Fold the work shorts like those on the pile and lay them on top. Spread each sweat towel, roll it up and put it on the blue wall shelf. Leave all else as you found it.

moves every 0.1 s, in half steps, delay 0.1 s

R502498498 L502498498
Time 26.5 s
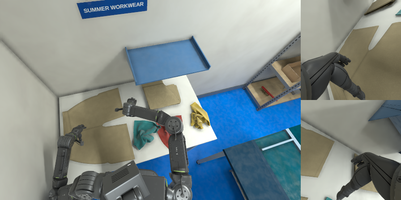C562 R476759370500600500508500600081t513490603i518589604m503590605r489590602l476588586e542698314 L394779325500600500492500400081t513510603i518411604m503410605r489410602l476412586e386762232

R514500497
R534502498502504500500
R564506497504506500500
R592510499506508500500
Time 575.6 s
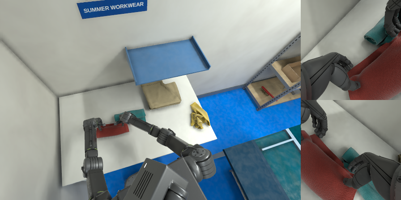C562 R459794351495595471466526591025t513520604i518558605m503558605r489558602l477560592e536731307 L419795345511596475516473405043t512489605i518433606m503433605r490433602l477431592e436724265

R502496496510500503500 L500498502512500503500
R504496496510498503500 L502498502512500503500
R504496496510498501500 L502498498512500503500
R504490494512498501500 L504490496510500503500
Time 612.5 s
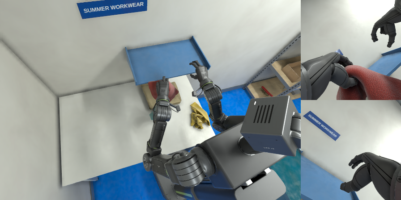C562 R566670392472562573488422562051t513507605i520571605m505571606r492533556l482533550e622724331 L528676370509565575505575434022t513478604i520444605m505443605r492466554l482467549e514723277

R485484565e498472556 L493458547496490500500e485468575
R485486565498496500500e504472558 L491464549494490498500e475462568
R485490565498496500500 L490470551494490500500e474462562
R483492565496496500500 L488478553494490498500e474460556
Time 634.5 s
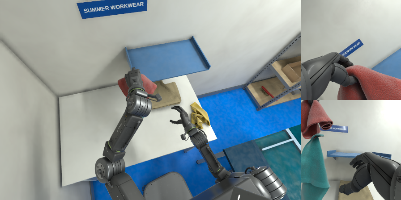C562 R542711334433559545518454587062t513502604i517576605m504577605r490577602l477577591e612731243 L492643353497580560523559422017t513476605i520447606m506446605r492466554l482467549e468673261

R490532467481524517500e460496445
R492524474485518513500e469494458
R495514484491512509500e480496475
hold
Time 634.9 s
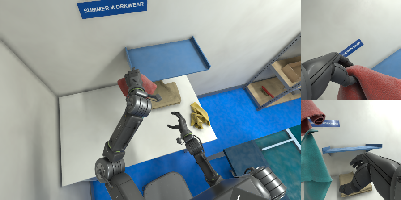C562 R540715329433558547532464588062t513502604i517576605m504577605r490577602l477577591e607730235 L491643353497580560523559422017t513476605i520447606m506446605r492466554l482467549e468672261

R500502496
hold
R502500498
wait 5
R502500498
L504498500 B500501500
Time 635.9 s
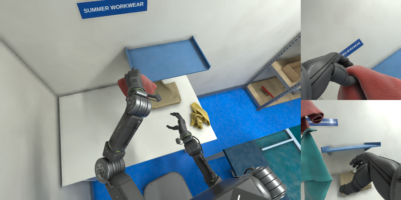C562 R540716329433557547533465588062t513502604i517576605m504577605r490577602l477577591e606730235 L492643353497580560523559422017t513476605i520447606m506446605r492466554l482467549e468673261

L506498500 B499502500
L506498502 B499503499
L508498501 B499505499
R502498498 L510498505 B498506499
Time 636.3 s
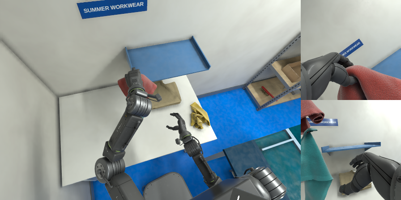C562 R539716328433557548533465588062t513502604i517576605m504577605r490577602l477577591e605730234 L492643353497580560523559422017t513476605i520447606m506446605r492466554l482467549e467672261

L511498507 B498507499
L513498507 B498508499
L515498509 B498509499
L517498511500498500500 B497509498
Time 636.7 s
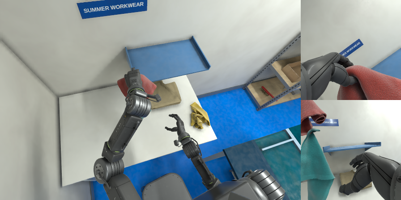C562 R537716326434558548533465588062t513502604i517576605m504577605r490577602l477577591e603730231 L491644353497580560522559422017t513476605i520447606m506446605r492466554l482467549e466672260

L519498513 B497510498
L521498515 B496512498
L521498515 B496513498
L519498515 B496513498
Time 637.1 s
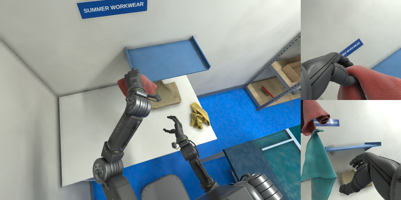C562 R534716323434557548534465588062t513502604i517576605m504577605r490577602l477577591e599730227 L491644353497580560523559422017t513476605i520447606m506446605r492466554l482467549e465671260

L523498516502498500500 B496513498
L526498520 B496514498
L528498520 B496515498
L526498520 B496515498
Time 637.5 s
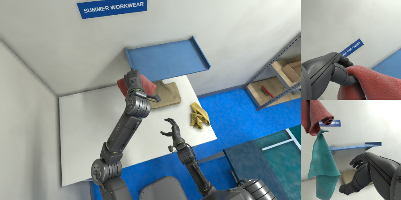C562 R529716319434557549534465587062t513502604i517576605m504577605r490577602l477577591e594730223 L491644352497580560523559423017t513476605i520447606m506446605r492466554l482467549e465670259

L526498520500498500500 B496515497
L526496520 B495516497
L528496520 B495516498
L528496520 B495516498
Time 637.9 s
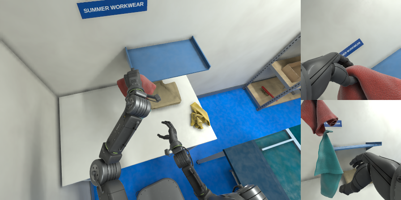C562 R525716315435558549535465587062t513502604i517576605m504577605r490577602l477577591e589730218 L491644352497580560523559422017t513476605i520447606m506446605r492466554l482467549e464668257

L528498520 B496516497
L528500522500498500500 B496516497
L528498522 B495516498
L528498522 B495516498
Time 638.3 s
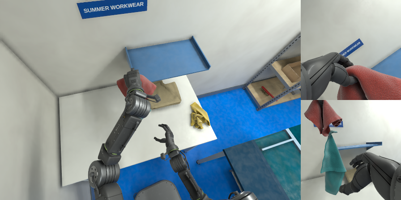C562 R520716310435558550536465587062t513502604i517576605m504577605r490577602l477577591e583730213 L491644352497580559523558422017t513476605i520447606m506446605r492466554l482467549e463666256

L527496518 B496515497
L525498518502498500500 B496515497
L526498520 B496515498
L523498518 B496514498
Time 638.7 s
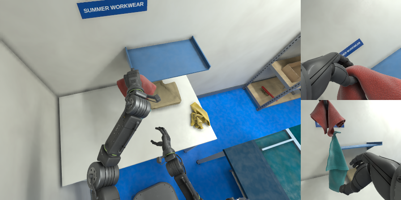C562 R516716306435557550536465586062t513502604i517576605m504577605r490577602l477577591e578730209 L491644352497580560523559422017t513476605i520447606m506446605r492466554l482467549e463664254

L523498516 B496513498
L523498516 B496512498
L523498514500498500500 B497511498
L519498513 B497511498
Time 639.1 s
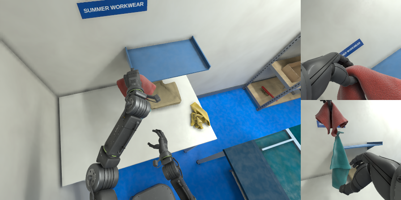C562 R512716303436557551537465586062t513502604i517576605m504577605r490577602l477577591e574730205 L491644352497580560523559422017t513476605i520447606m506446605r492466554l482467549e463662252

L517498513 B497510499
L515498511 B497509499
L515496509 B498508499
L515498507 B498507499
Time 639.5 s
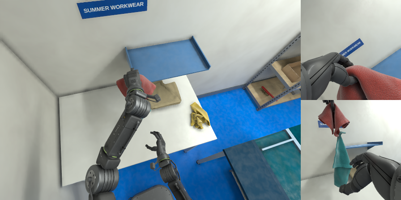C562 R509716300436557551537465586062t513502604i517576605m504577605r490577602l477577591e570730202 L491643352497580560523559422017t513476605i520447606m506446605r492466554l482467549e464660251

L511498507 B498506499
L510498505 B499504499
B499503499
L506498502 B499502500
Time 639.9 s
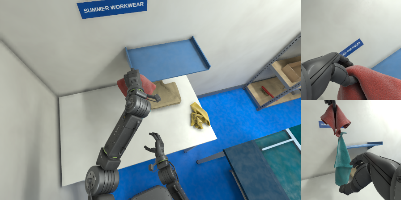C562 R508716299436558551537465586062t513502604i517576605m504577605r490577602l477577591e569730201 L491644353497580560523559422017t513476605i520447606m506446605r492466554l482467549e464658250

hold
hold
hold
hold
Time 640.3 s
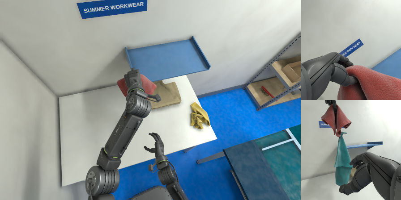C562 R507716299436557551537465586062t513502604i517576605m504577605r490577602l477577591e569730201 L491644353497580560523559422017t513476605i520447606m506446605r492466554l482467549e464658250

hold
hold
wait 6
Re522504522
Re550506549
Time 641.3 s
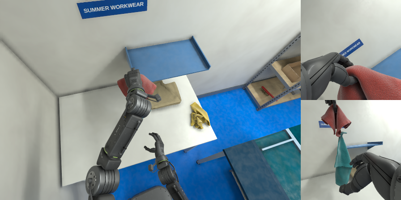C562 R507716299436558551537465586062t513502604i517576605m504577605r490577602l477577591e569730201 L491644353497580560523559422017t513476605i520447606m506446605r492466554l482467549e464658250

Re571504571
Re578500587
R500498500t500497500i500504500m500503500r500503500l500505498e570494587
R499498508500506502500t500494500i500507500m500506500r500506500l500507497e541494569
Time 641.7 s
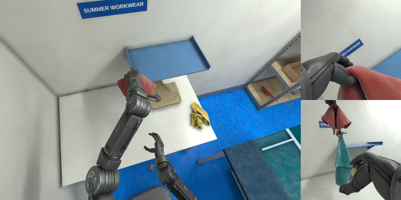C562 R507716299436557551538465586063t513501604i517577605m504578605r490578602l477578591e581730213 L491644353497580560523559422017t513476605i520447606m506446605r492466554l482467549e464658250

R493496517498510506500e508496550
R488496527499518510500e479498542
R484494535499524514500e465500543
R481494541499528516500e457498547
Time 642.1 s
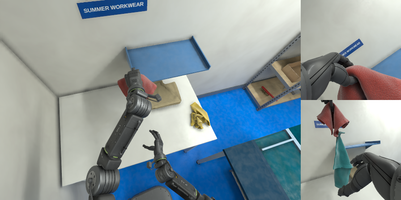C562 R506715303438555556547468582074t513496604i517583605m504583605r490583602l477583588e581730221 L491644353497580560523559422017t513476605i520447606m506446605r492466554l482467549e464658250

R481494543499528516500e453496549
R481494545499530516500e449494548
R479494546499530518500e438492537
R479496546497532518500e430492527
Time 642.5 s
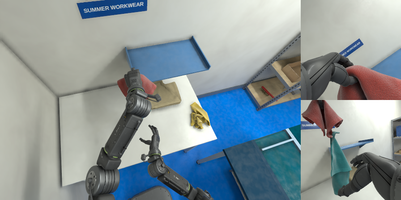C562 R503715312443549566563474573074t513496604i517583605m504583605r490583602l477583588e573729228 L491644353497580560523559422017t513476605i520447606m506446605r492466554l482467549e464658250

R477496546497532518500
R477498544497532518500
R477498544499530518500e434480535
R475500542499528516500e449476550
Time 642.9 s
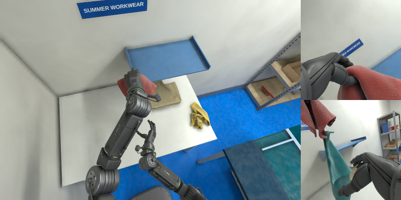C562 R500714320451545575577482561074t513496604i517583605m504583605r490583602l477583588e560727232 L491644353497580560523559422017t513476605i520447606m506446605r492466554l482467549e464658250

R477500544499522514500e462472561
R477506542499514508500e472472560
R477512542e478474550
R475518538e479476542
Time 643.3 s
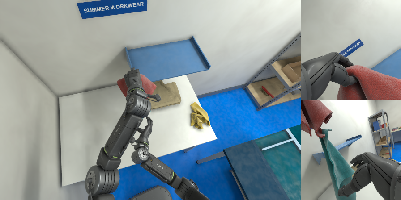C562 R496716328456542580584487553074t513496604i517583605m504583605r490583602l477583588e555723241 L491644353497580560523559422017t513476605i520447606m506446605r492466554l482467549e464658250

R475522536e481478539
R475522536500500500500e483476539
R479522538e485474541
R481522539e483472539
